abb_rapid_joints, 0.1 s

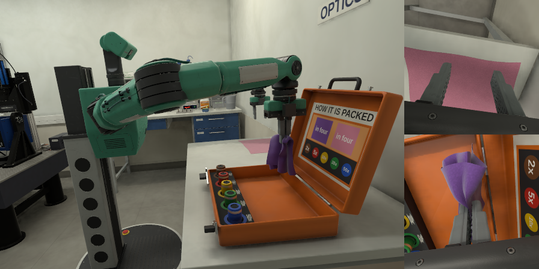R joints 113 56 -107 83 -79 93 -61, 640 -436 172, 1 -1 -100, 100 -8 1, 3. L joints 100 18 -102 42 102 -91 -70, 805 224 132, 0 0 -100, 100 -6 0, 52. Torso joints 511. Base. Camera 333 -1072 360, 8 97 -23, 99 -10 -7
T_ROB_R: MoveAbsJ [112.8,56.3,-107.4,83.0,-78.6,93.0,-60.5], vmax, fine, tool0;
T_ROB_R: g_MoveTo 3.3;
T_ROB_L: MoveAbsJ [99.8,17.8,-101.8,42.0,102.5,-90.7,-70.2], vmax, fine, tool0;
T_ROB_L: g_MoveTo 51.9;
Set_torso [511.1];
Set_base [0.0,0.0,0.0];

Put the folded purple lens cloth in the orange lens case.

T_ROB_R: g_MoveTo 5.1;
Set_base [0.1,0.2,0.0];
